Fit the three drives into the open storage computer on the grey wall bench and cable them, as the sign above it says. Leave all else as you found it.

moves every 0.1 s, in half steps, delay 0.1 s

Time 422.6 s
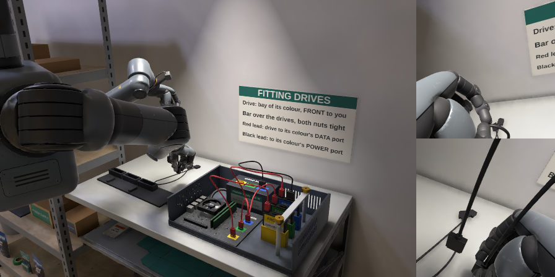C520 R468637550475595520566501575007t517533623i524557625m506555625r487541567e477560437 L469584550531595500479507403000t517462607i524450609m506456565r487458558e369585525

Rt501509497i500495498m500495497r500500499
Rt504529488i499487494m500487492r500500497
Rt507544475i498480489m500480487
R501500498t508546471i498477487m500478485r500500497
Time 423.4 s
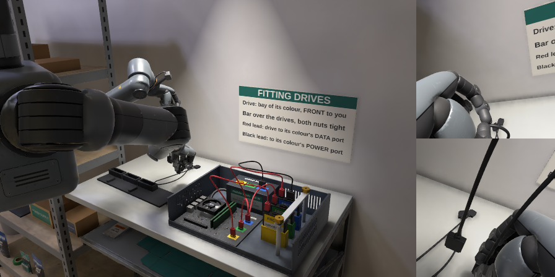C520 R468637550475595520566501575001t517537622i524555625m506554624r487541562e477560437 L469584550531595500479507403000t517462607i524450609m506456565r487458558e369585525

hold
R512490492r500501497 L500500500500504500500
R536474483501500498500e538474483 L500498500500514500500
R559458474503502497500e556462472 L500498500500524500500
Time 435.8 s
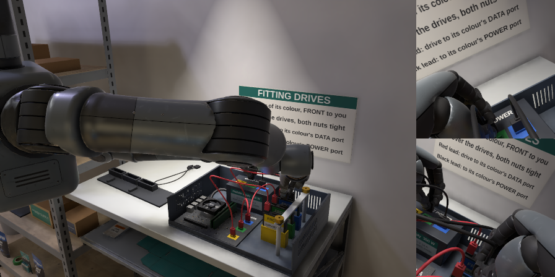C520 R553622469483595528554485583001t516536623i524554624m506553624r486542557e511540365 L534626509529595490440510421001t517461622i524442624m506444624r486458557e415593500

L497500500
hold
hold
R501512498496500505500 L500514500505504494500
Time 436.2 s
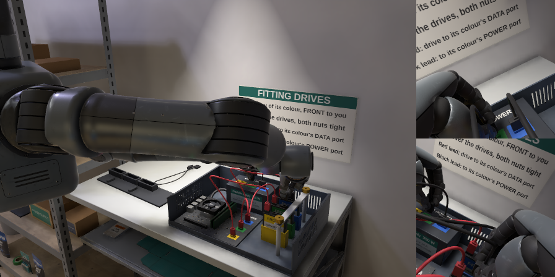C520 R553622469483595528554485583001t516536623i524554624m506553624r486542557e511540365 L534627509529595490440510421001t516461622i524442624m506444624r486457557e415593500

R500522497492500509500 L498526499509508489500
R498522499493500508500 L497526500508506494500
R498516499 L497516500
R500516500 L499522502
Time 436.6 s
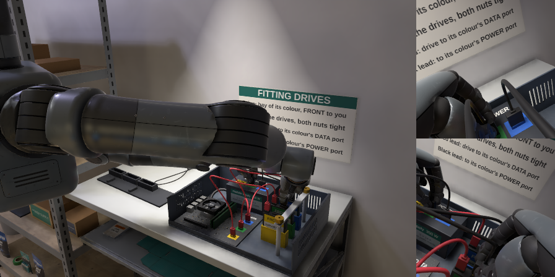C520 R553626468479595524554491584001t516536623i524554624m506553624r486542557e511541367 L534630509534594494437517424001t516461622i524442624m506444624r486457557e412595500

R501518498 L499526502500498500500
R501522498499494502500 L499530502499494502500e500502497
R500526500499490502500e499516507 L499534502499490502500e503498500
R501532498497502500500e501496508 L500536503499500504500
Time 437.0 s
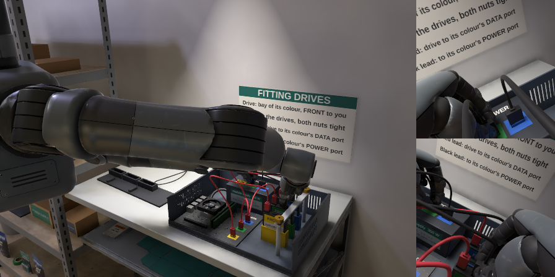C520 R553627468479595525552490585001t517536623i524554624m506553624r486542557e511543367 L534631508536593495440519422001t517461622i525442624m506444625r486457557e412595500

R500536497496514502500e502490507 L499540504499512504500
R497540497497508503500t507545472i498476487m500477485e502504507 L499544504
R498542499497498503500e500516506 L499546504498498506500
R497542497496494505500e499520504 L497544503
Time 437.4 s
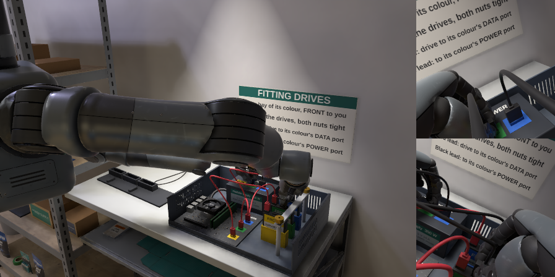C520 R553627468481595526556489582001t517536623i524554624m506553624r486542557e511541368 L534631508537593494437520425001t517460622i525441624m506443624r486457557e411595502

Re499516504
hold
hold
R496534499
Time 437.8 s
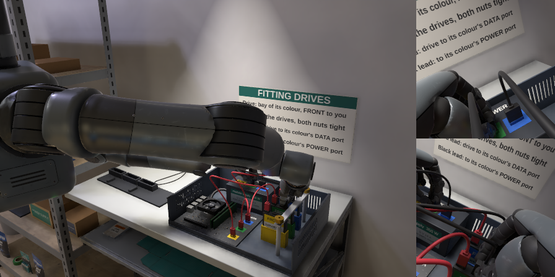C520 R553628468480595526554489583001t516536622i524554624m506553624r486542557e511543369 L534631508536593495437520425001t517459621i525440624m506443625r486457557e411595501

hold
R497526500 L498532506
R499514502 L500516506
R500504503 L502504507
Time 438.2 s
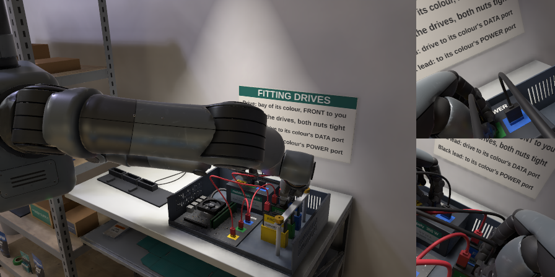C520 R553628468479595525554490584001t516536622i524554624m506553624r486542557e511542369 L534631508536593495437520425001t517459621i525440624m506443625r486457557e411595501

R500496503499500502500 L503496505497498503500
R500494503 L502494504
hold
R500494500
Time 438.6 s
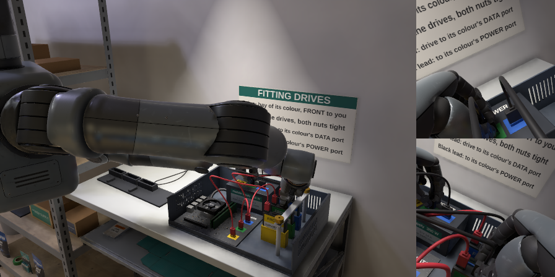C520 R553628468478595524554491584001t516536623i524554624m506553624r486542557e511542368 L534631509534594494438517424001t517460622i525441624m506443625r486457557e412595501

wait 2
Rt508544473i498477488m500478485 Lt508458474i498524489m500524486
R500496500t503523491i499489495m500489494 L500498503t503478490i499512495m500512494
R500500500t500499500i500501500m500499500 L500500503t500500499i500499500m500501500
Rm500501500 Lt500501500m500499500
R500498500t500499500i500502500m500502500 L499498504t500501500i500498500m500498500
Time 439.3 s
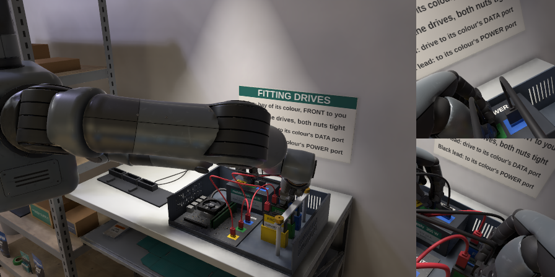C520 R553628468478595524554491584003t516535623i524555624m506554625r486542557e511542368 L534631509534594494438517424003t517461622i525441625m506443625r486457557e412594501

R508486494t500499499m500502499 L489486509t500501500i500498500m500498500
R517468486t500498500i500503500m500503500 L477470514500500503500t500501499i500497500m500497500
R520450483496504499500t500495500i501507500m500509500r500499504 L460462516502498510500t500506500i500495500m500494500r500502504
R516438482491510498500t501496500i501507500r500498506 L446462514504496517500t500507501i500497500r500503506
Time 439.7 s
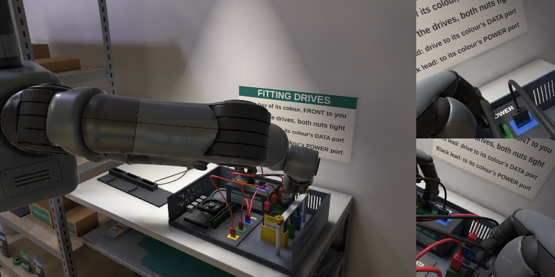C520 R555624467479595524554491584008t516532623i524557624m506556624r486542557e511541366 L532628511533594494438517424009t517464622i525438625m506441625r486457557e410595503

R512420484488516495500t501498500r500498507e494432482 L437468509506494526500i500499500r500502507
R507408485484518494500r500499505e492428485 L431474506505494534500r500501506
R506404487481520494500r500500504 L429476505507494535500r500500504e497490519
R505412485483520496500 L432480505507494535500e498490517
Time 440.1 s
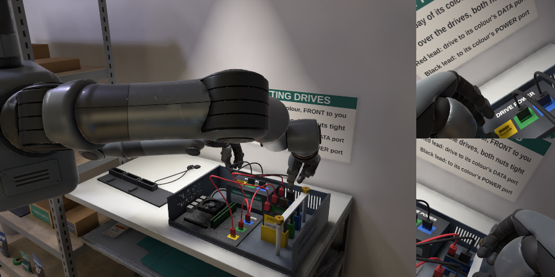C520 R558608463484597518562496578019t517528623i525564624m506564624r487540564e510528363 L518621513517599499438510422019t517471623i525435625m506435625r487460564e406594507

R504428490485518495500 L445484503506494529500r500500501e502490510
R504446493490512496500r500500501 L458486503504496522500r500500501
R503470497494506498500 L477492502502498513500
R500492500497502500500
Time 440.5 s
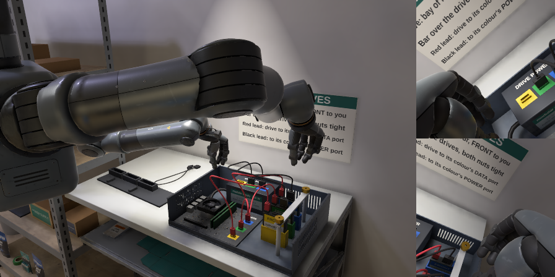C520 R559592460489599509572501570019t517528623i525564624m506564625r487540566e508519361 L505617515497600504440501420019t517471623i525436625m506435625r487460566e406593509

hold
hold
hold
R498500499 L498500499
